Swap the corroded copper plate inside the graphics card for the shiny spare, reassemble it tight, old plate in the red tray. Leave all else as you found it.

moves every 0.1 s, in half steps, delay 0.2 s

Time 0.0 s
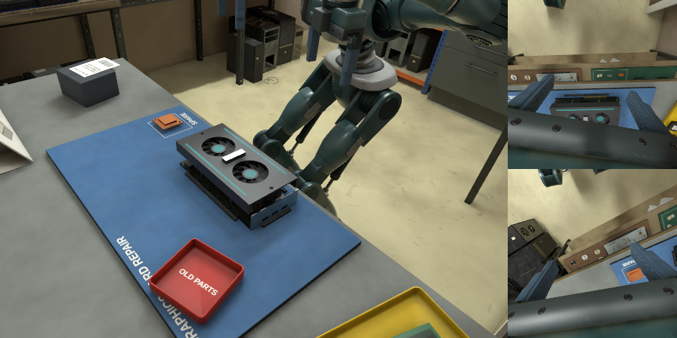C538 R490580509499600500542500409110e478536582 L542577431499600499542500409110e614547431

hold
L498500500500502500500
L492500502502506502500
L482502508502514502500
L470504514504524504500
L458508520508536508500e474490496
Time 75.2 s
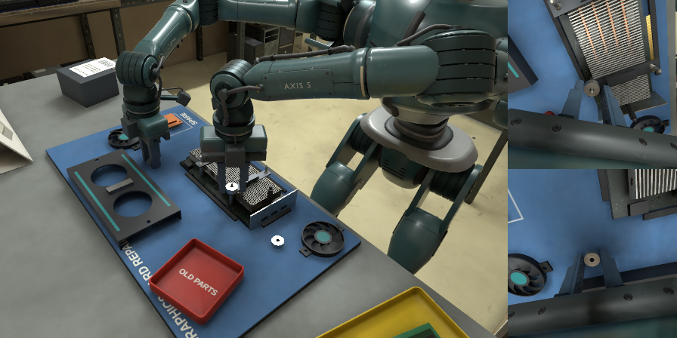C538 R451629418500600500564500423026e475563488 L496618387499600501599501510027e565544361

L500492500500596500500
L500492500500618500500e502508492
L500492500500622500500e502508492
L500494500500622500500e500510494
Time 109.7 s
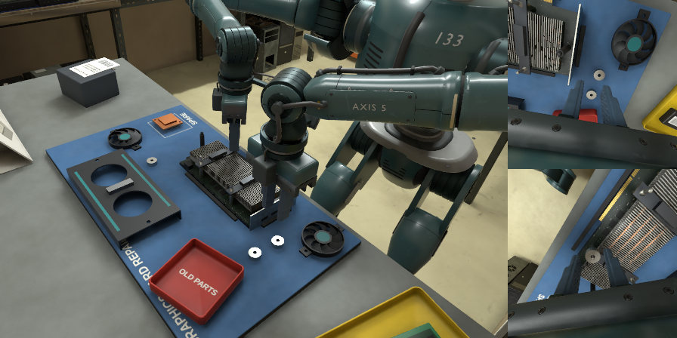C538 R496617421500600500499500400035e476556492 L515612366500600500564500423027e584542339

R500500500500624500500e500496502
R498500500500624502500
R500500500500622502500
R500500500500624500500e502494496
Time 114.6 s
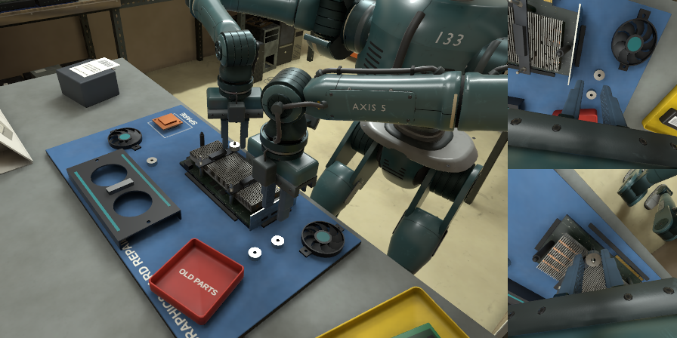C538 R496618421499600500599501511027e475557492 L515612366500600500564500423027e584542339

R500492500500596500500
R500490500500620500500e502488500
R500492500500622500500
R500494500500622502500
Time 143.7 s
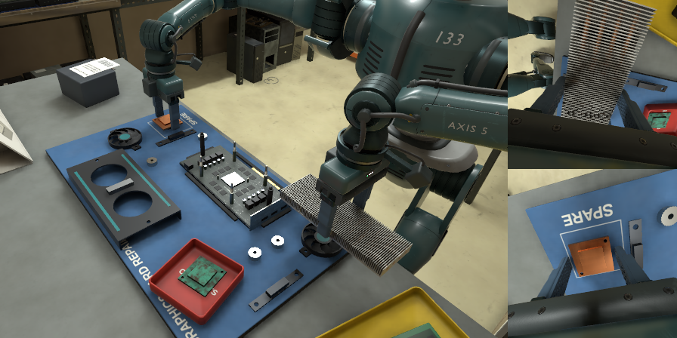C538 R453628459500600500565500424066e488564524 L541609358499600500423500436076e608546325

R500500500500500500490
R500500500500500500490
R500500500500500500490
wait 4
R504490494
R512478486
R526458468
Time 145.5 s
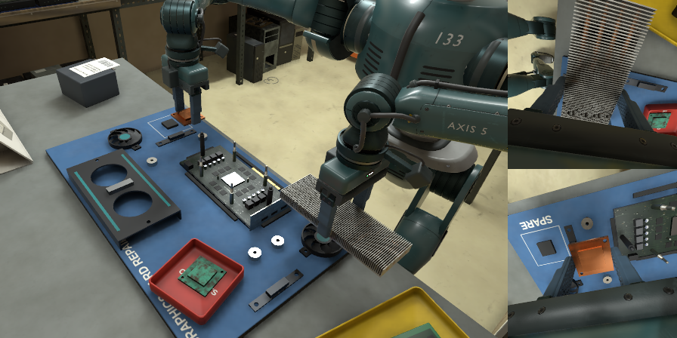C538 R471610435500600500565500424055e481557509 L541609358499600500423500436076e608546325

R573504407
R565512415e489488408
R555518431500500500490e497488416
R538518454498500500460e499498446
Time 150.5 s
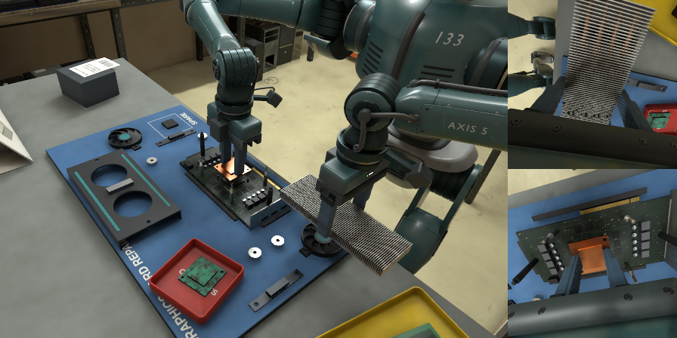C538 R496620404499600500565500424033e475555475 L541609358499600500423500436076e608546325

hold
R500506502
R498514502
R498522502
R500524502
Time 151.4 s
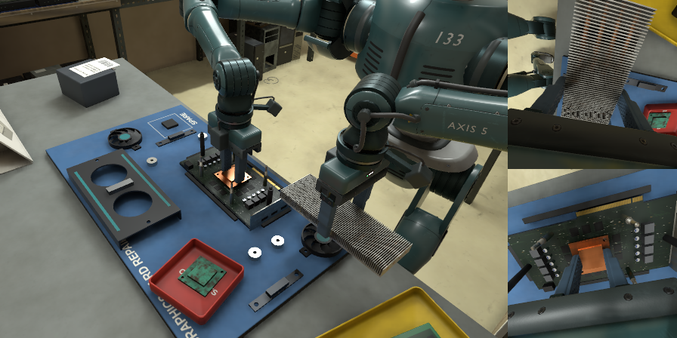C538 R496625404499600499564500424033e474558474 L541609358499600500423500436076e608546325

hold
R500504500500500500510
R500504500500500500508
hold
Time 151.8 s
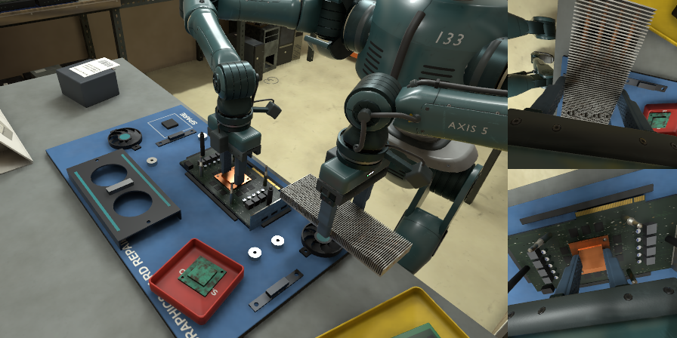C538 R496626404499600499564500424033e474558474 L541609359499600500423500436076e608546325

hold
R500494500 L496496504
R500478500 L486494512
R502454500 L470492528
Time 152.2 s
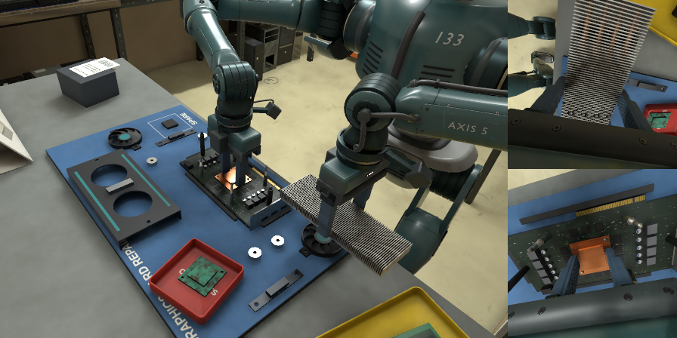C538 R496626404499600499565500424041e474558474 L541609359499600500423500436076e608546325

R502432502 L452490548
R488426516500500500485 L437490567
R464432540 L423494577e411490551
R445450563 L417496583
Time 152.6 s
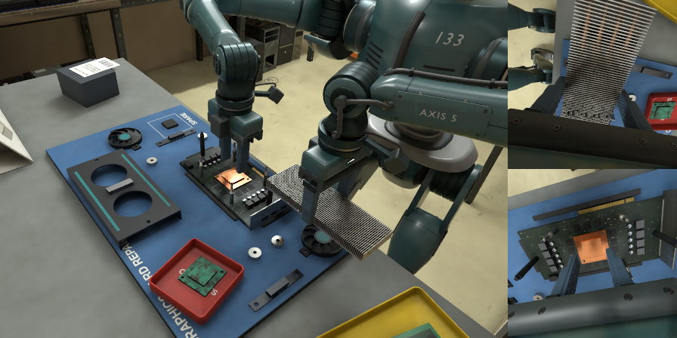C538 R496615404499600499564500424041e475555475 L533607366500600501423500436076e601545327

R431468577500500498500e509494588 L415498585500500502500
R425488585 L415502585
R419502589 L413504585
R421520587 L419504581e427510587
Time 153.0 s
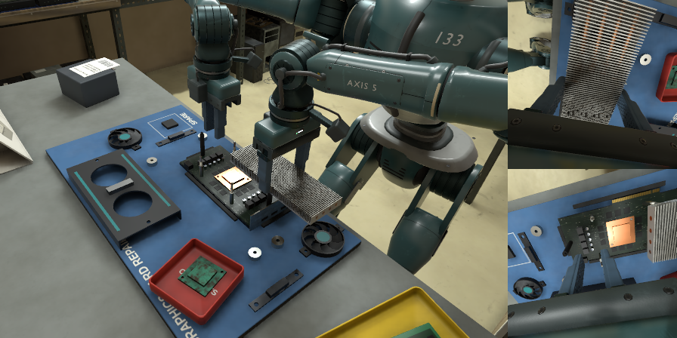C538 R486607415500600499564500423026e476552490 L518607382500600501423500436076e582545340

R425536581 L429502571e439508585
R435552573 L443498557e457508570
R449560561 L462498536500500502500
R464554542 L480498518
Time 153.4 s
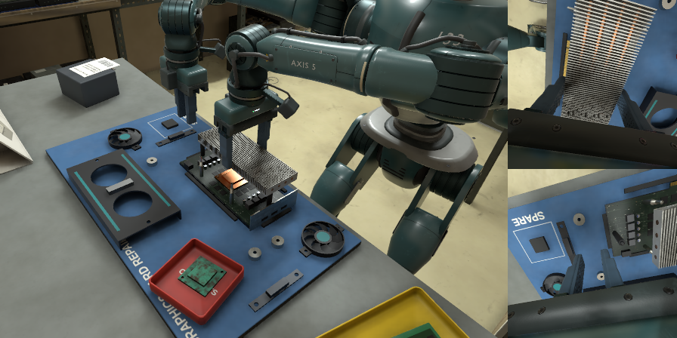C538 R468611436500600500564500423026e480557508 L500608401500600501423501436076e566547358

R478538524 L492498506
R488522510
hold
hold
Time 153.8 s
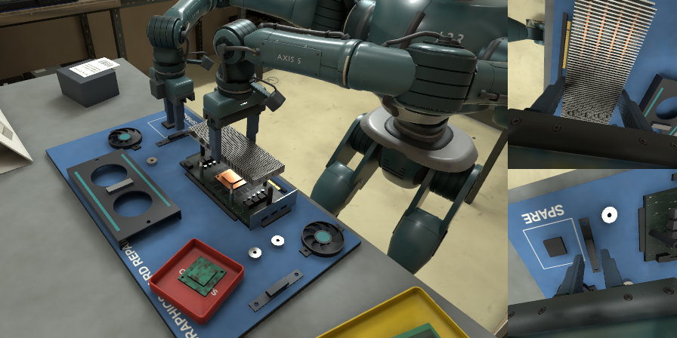C538 R461622444500600500564500424026e483561515 L496608405499600501423500436076e562549365

hold
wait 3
R502498498
hold
hold
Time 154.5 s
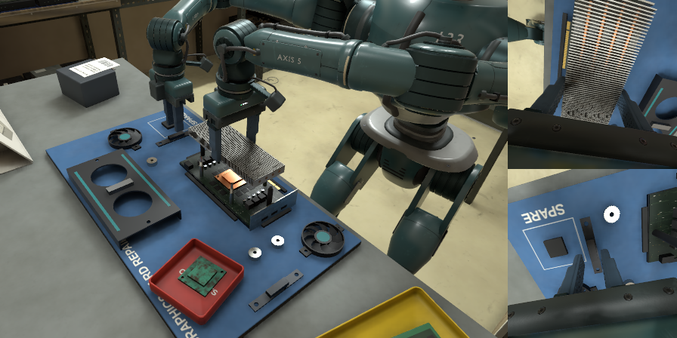C538 R460622444500600500564500423026e483561515 L496608404499600501423500436076e562549365

hold
R500508502 L500504500
R500516502 L498512500
R500524502 L498524500
R498528500 L500530500
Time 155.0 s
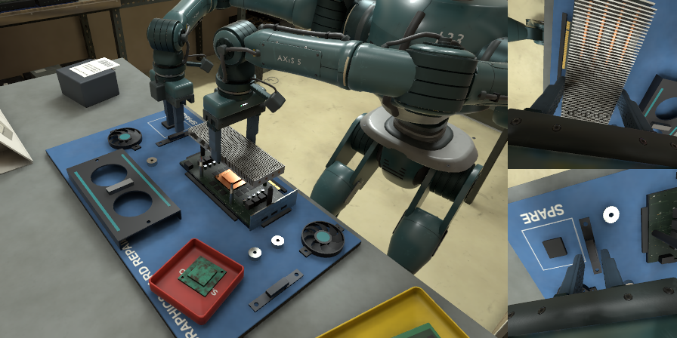C538 R461623444500600500564500424026e483561515 L496609404499600501423500436076e562549365

R500526500 L502538502
R500518500 L500540502
R500510502 L500538502
L500534500
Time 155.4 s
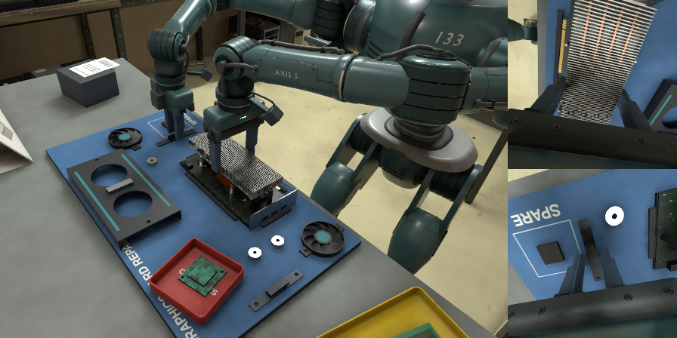C538 R461628444500600500564500424026e483562515 L496616405499600501423500436076e561553365

R500500500 L500526500e498508502
L500516500
hold
hold
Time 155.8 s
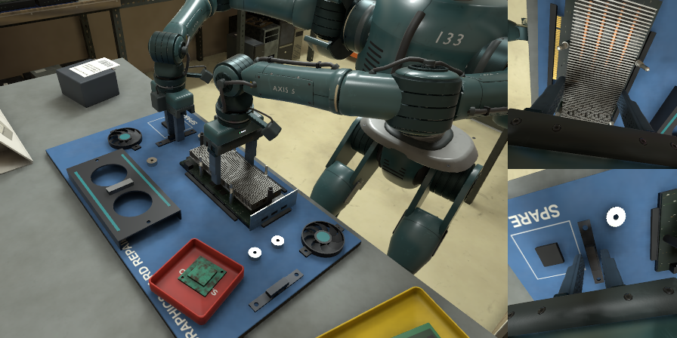C538 R460629444500600500564500424026e483563515 L496623405499600501423500436076e560557365

R500500500500500500474
hold
hold
hold
hold
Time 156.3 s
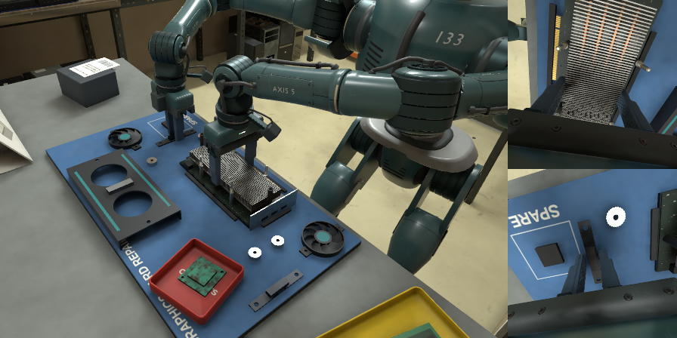C538 R461629444500600500564500424016e483562515 L496624405499600501423500436076e560557365

hold
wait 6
L500502500500500500510
L500502500500500500508
hold
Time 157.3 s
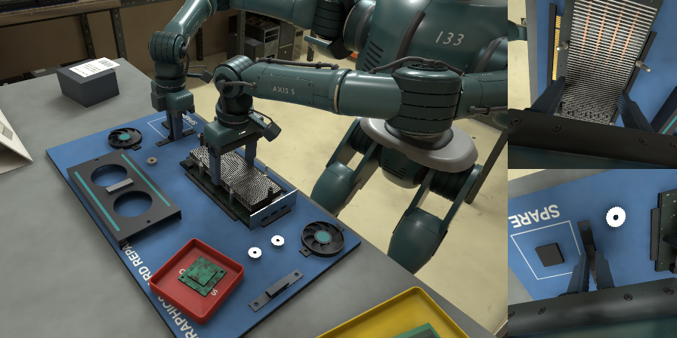C538 R461629444500600500564500424011e483562515 L496624405499600501423500436076e560557365

hold
R500496500 L500492500
R500488500 L500478500
R500476500 L500460500
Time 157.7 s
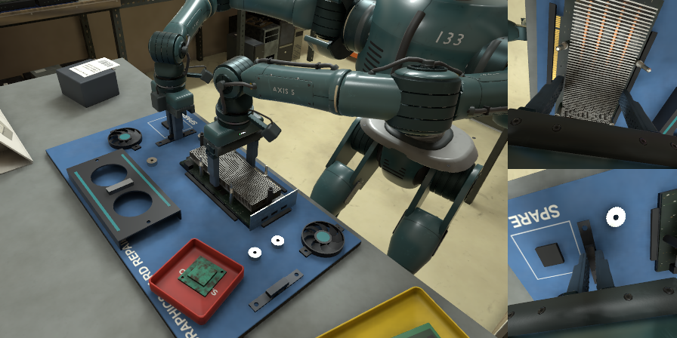C538 R461629444500600500564500424011e483562515 L496624405499600501423500436084e560557365

R502464498 L500444500
R512450488 L506438480500490500460
R526434472 L517446446500474500460e526462462
R544430454 L527464416500456500460e539468442
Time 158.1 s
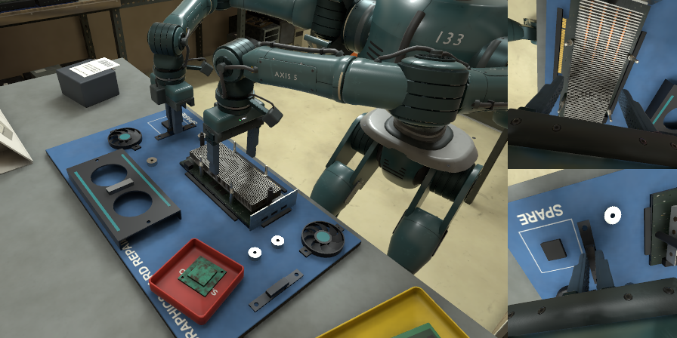C538 R461623444500600500564500423011e483562515 L496614404499600501423500436084e561553365

R557440437e482472452 L531480400500442500460e547478434
R569458425e477470436 L533494392502434498463e551490431
R573476419e477474426 L535502390502432498500e551492437
R571494423e481482424 L535510392500432498500
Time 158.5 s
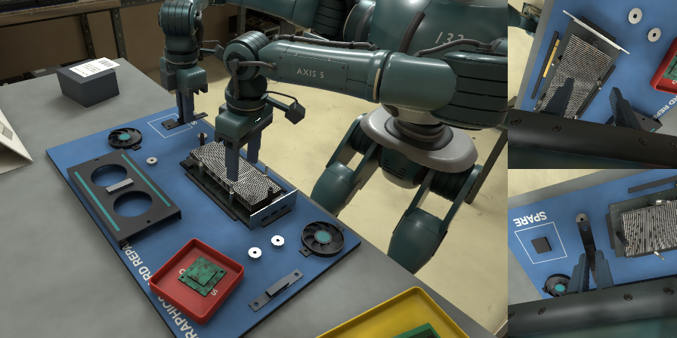C538 R471610433499600500564500423011e480558509 L501607386499600501450500413051e568547354

R561508431e485488428 L533516394498432500500
R549516445 L535524392500432500500
R532516466 L533532396500434498500
R516512484 L529538404500432498500
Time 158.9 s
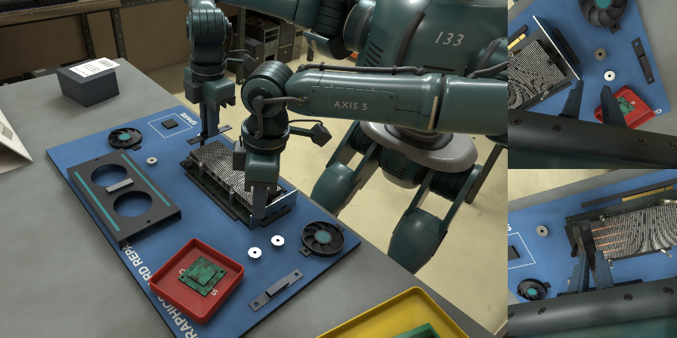C538 R485609417500600500564500423011e476553493 L508610363499600501498501400027e579546342

R506504494 L525542416498432498500
L519538438498438500500
L512528462498448500500e510506492
L506516480500464500500e504500498
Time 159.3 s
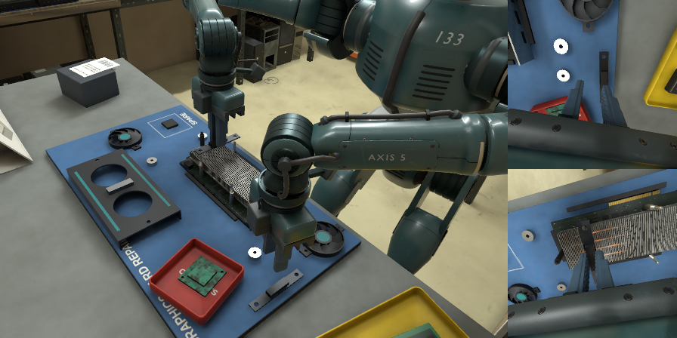C538 R488611414500600500564500423011e475553488 L514617345500600501540501409027e588550334

L502506492500484500500
hold
hold
hold
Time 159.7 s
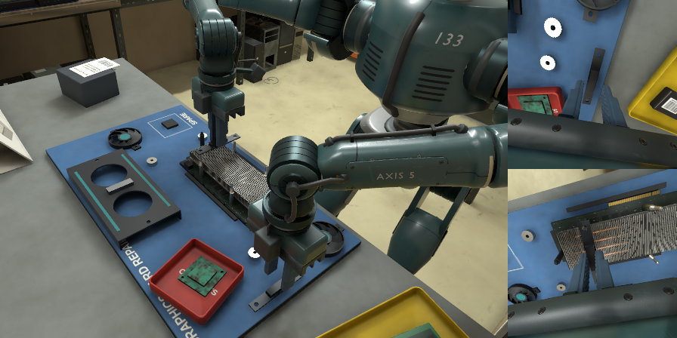C538 R488611414500600500564500423011e475554488 L515621339500600500564501423027e589551333

R500506500 L500508502
R498512500 L500516502
R498520500 L500524502
R500524500 L500528500
R502528500 L500526500
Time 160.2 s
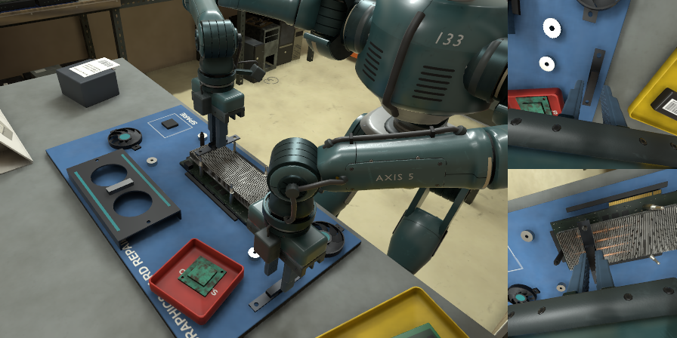C538 R488612414500600500564500423011e475554488 L515622340500600500564500423027e589551333

R500526500 L500520500
R500522500
R500516500 L500504500
hold
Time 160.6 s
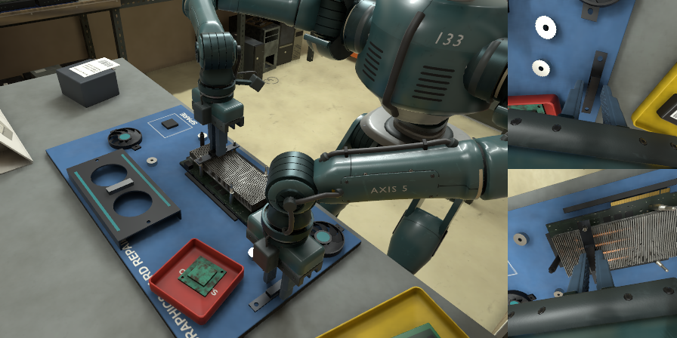C538 R488618414500600500564500424011e475556487 L515628340500600500564500423027e588554332

hold
L500500500500500500473
hold
hold
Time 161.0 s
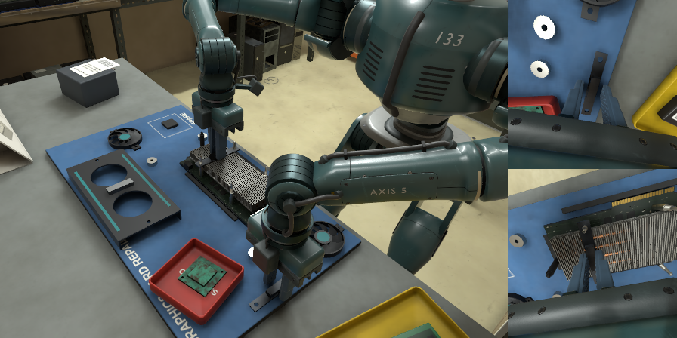C538 R488620414500600500564500424011e475557487 L515628340500600500564500423027e588555332

hold
hold
hold
hold
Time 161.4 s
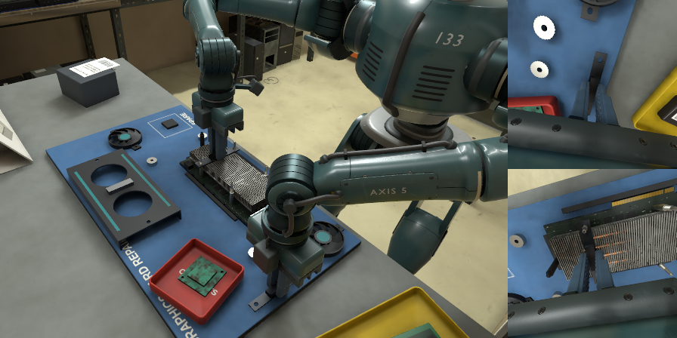C538 R488620414500600500564500424011e475557487 L515628340500600500564500423011e588555332

hold
R500504500500500502510
R500504500500500502508
R500502500500500500500
hold
R500494500 L500496500
R500488500 L500486500
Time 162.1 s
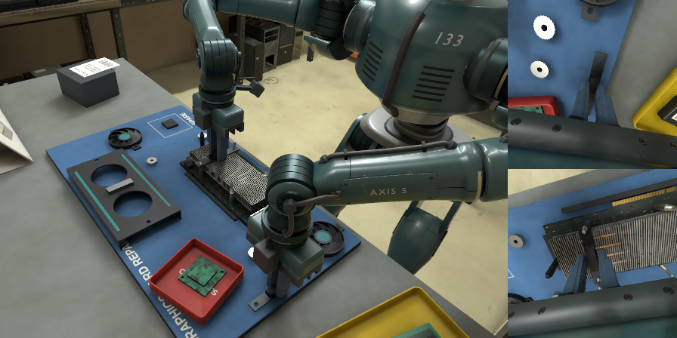C538 R488620414499600500564500424019e475557487 L515628340500600500564500423011e588555332

R500478500 L498476504
R500468500 L498466510
R496458508500500500512e504476508 L494458528
R492452524e506478526 L489446552
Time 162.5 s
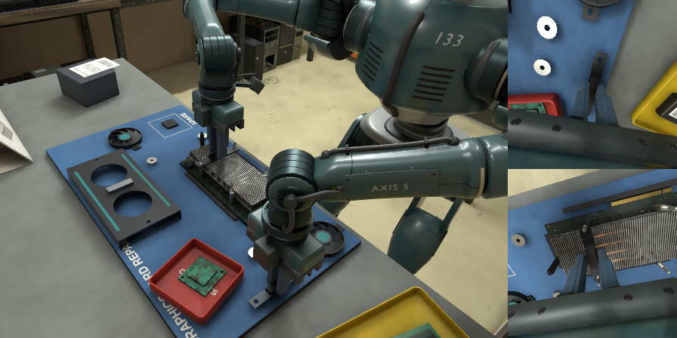C538 R488618414499600500564500424019e475556487 L515626340499600500564501423011e589553332

R483456550 L485444576e478462524
R471470578 L481446592e470462532
R465494594 L479456600e466468536
R463526598 L477464606e462478540
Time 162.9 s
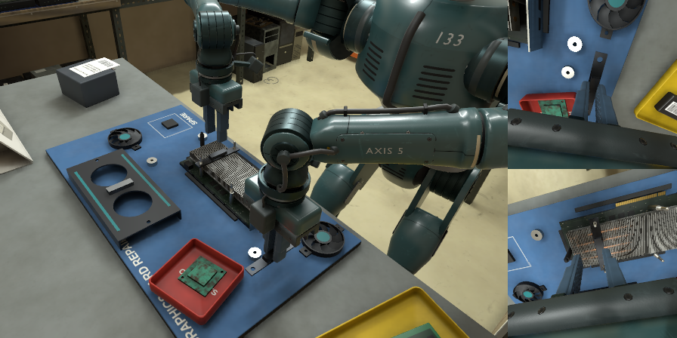C538 R486608419499600500564500423031e476553493 L513615350499600500563501423011e586547335

R469552582 L477476606e458486544
R477566562 L477486608e457488550
R484560540 L479498602e459492550
R492544522 L481510592e462502546
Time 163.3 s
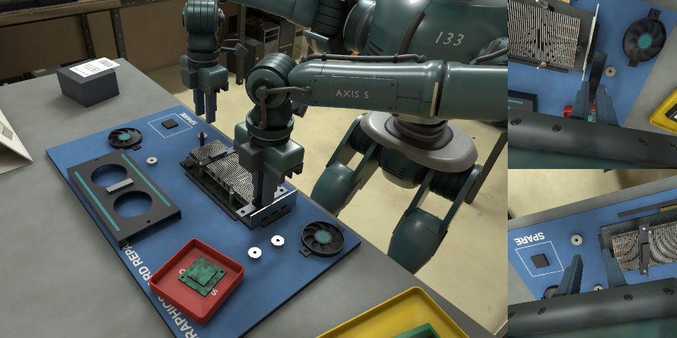C538 R479612438500600499564500423031e482558513 L509608372500600500563500423011e578542344

R496524510 L485516570e470508536
R498510504 L490518544502500502500e478508524
L494512522
hold
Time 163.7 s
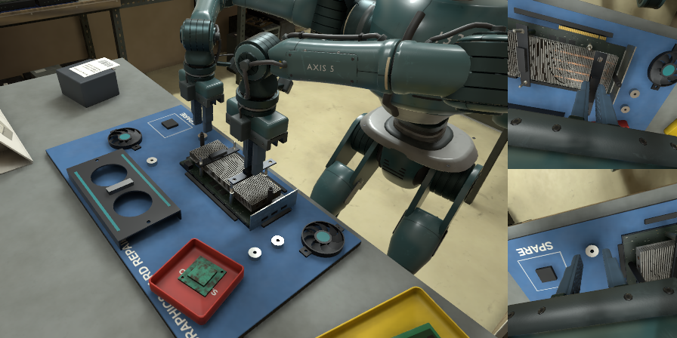C538 R477622444500600500565500424031e485561519 L505609392500600500563500423011e570542354

L500500502
R500500498500500498500
hold
R500500500
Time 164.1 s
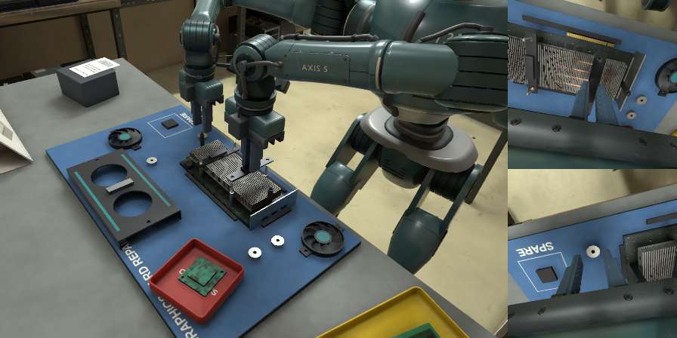C538 R476622444499600500564500424031e485561519 L505611395499600501563501423011e569542356

R500504500 L498502498
R500510498 L498508498
R500518498 L498516498
R500526500 L500522500
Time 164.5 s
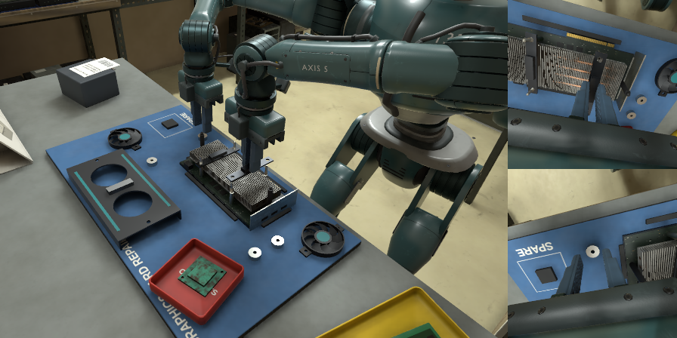C538 R477622444500600500564500424031e485561518 L505611395499600501563501423011e569542356

R500528500 L500526500
R500522500 L500530500
R500514500 L500526500
L500518500
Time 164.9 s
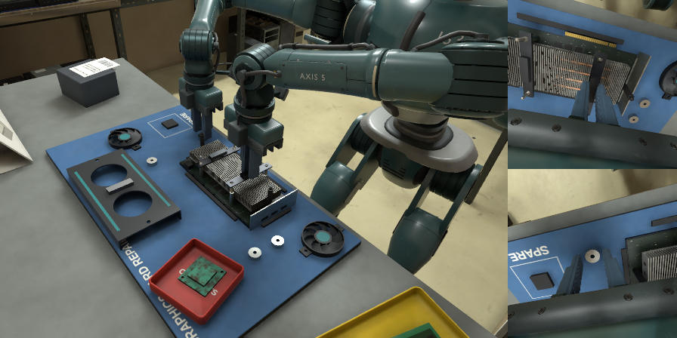C538 R476627444500600500564500424031e484562518 L504614395499600501563502423011e568545355

R500502500 L500510500
L500504500
hold
R500500500500500500469
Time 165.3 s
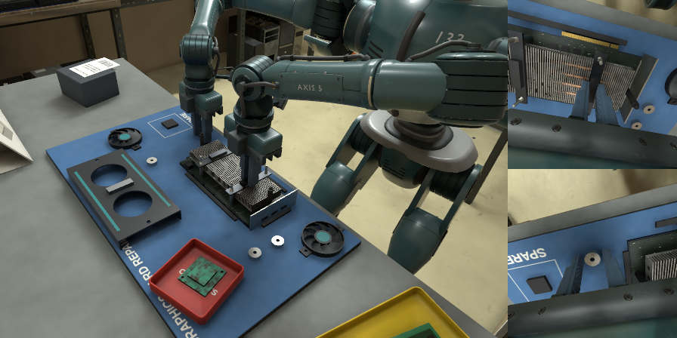C538 R476629444500600500564500424031e484563518 L504619394499600501563501423011e568547355

hold
hold
hold
hold
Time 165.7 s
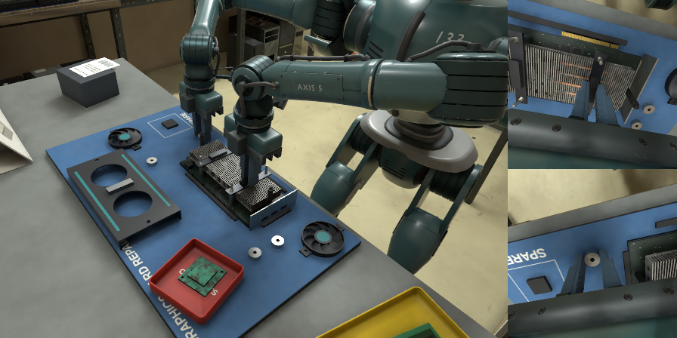C538 R477629444500600500565500424023e484563518 L504619394499600501563501423011e568547355

hold
L500502500498500500510
L500502500498500500508
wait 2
R500496500 L500496500
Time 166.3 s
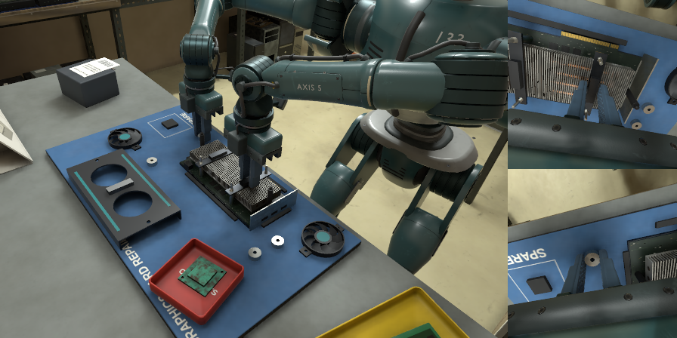C538 R476629444500600500565500424022e484563518 L504619394499600500563501423019e567547356

R500486500 L500488500
R502474498500492500500 L500476500
R502464498500476500500 L500466500
R510446490500460500500 L500454496500500500512
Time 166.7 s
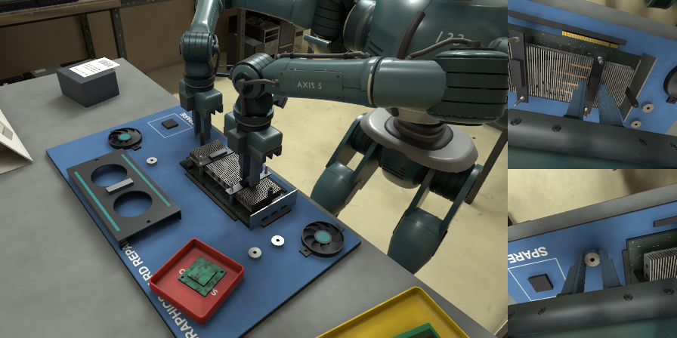C538 R476627444500600500565500424022e484562518 L504618394499600500563501423019e568547356

R522426476500446500500 L500440490e512468500
R540424452500438502500 L502434470e518466492
R559444431500436502500 L505436438e528472476
R567474421500436500500 L507462410e534488462
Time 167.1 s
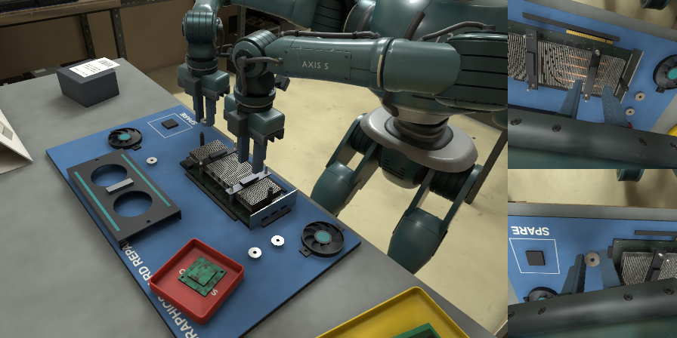C538 R479617442500600500582500443022e484560516 L504609394499600500563501423031e569542355

R565498423500436500500 L507498396e534506456
R551512439500442498500 L507536396500500498500e530526456
R534514460500452500500 L507562404e520538462
R516508480498468500500 L507574422e512542470
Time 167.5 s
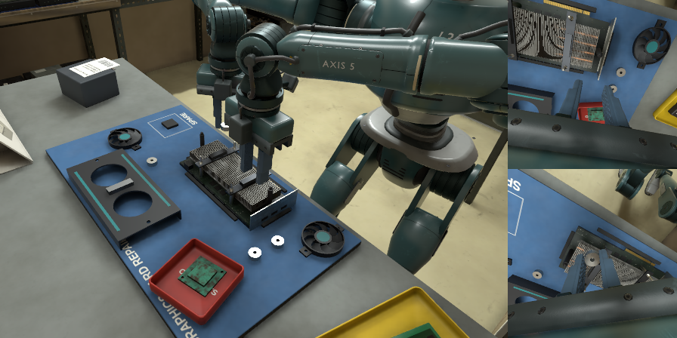C538 R491610426499600500599501487022e477555500 L505601377499600500563501423031e576539348

R506504494 L505576442e508540478
L504564460
L502546476
R500500500 L502524488
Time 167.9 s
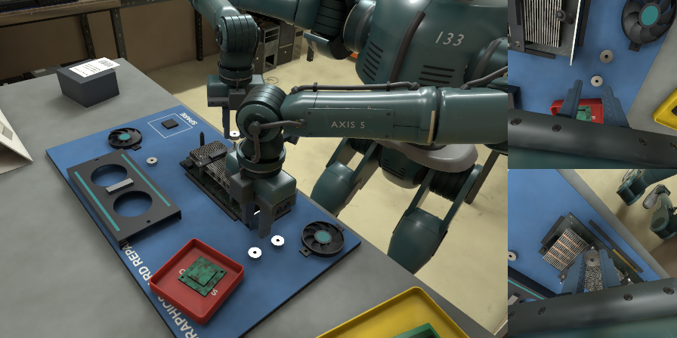C538 R496612421499600499599501512022e476555493 L507617359500600500563500423031e579547342

L500510496
hold
hold
hold
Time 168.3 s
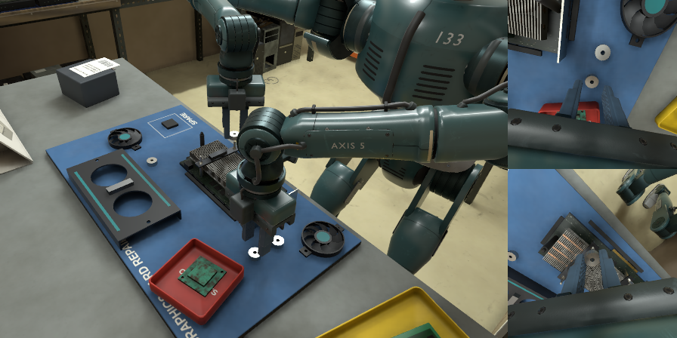C538 R496612421499600499599501511022e476555493 L507622356500600500563500423031e579551340

R500504498502500500500 L500506502
R502510498502498500500 L498514502
R502516498 L500524500
R500520500 L500528500
R498522500 L500526500
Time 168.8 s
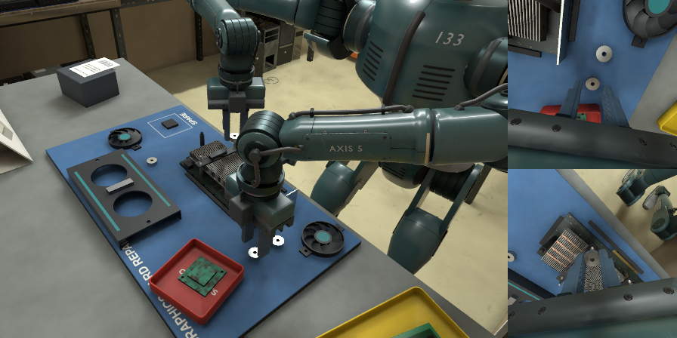C538 R496613420499600500599501512022e476555492 L506624357500600500564500423031e579552340

R500522500 L500520500
R500518500 L500510500
R500512500
Re500498500
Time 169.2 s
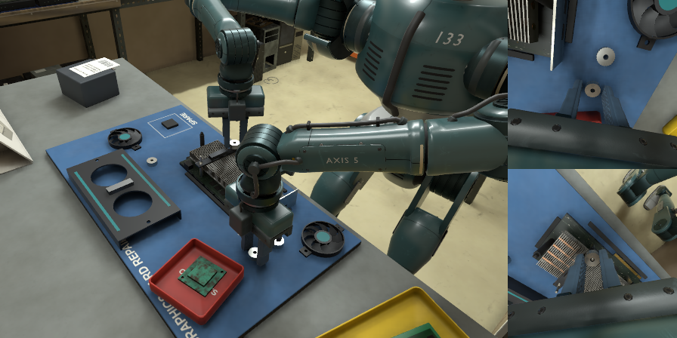C538 R496618420499600500599501512022e475557492 L507629357500600500564500423031e578555340

L500500500500500500469
hold
hold
hold
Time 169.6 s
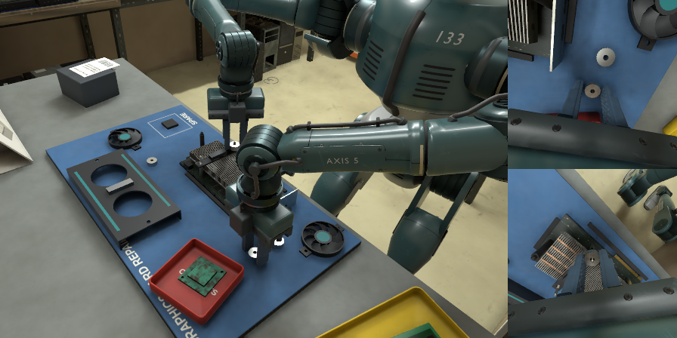C538 R496618420499600500599501512021e475557492 L507629357500600500564500423024e578555340

hold
hold
R500504500500548500500 L500492500
R500504500500596500500 L498482500500496498500
R500504500500616500500e502494496 L498476500500476500500
